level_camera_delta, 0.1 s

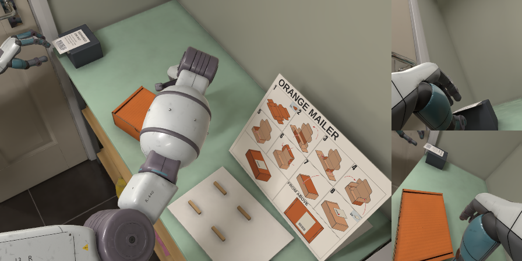R -45 989 816, 2 100 -9, -28 10 96, 84, tips 21 -14 152, 21 127 154, 9 55 93. L -526 1045 1088, 73 47 50, -26 86 -43, 32, tips 21 -32 153, 30 -84 155, 6 -84 154. Base. Camera 1932, 0 81 58, 100 0 0

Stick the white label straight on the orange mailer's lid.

R500500500500500500499t500500500i500503499m500500500 L513504509500500500495t500496500i500503500m500503500 B500500500
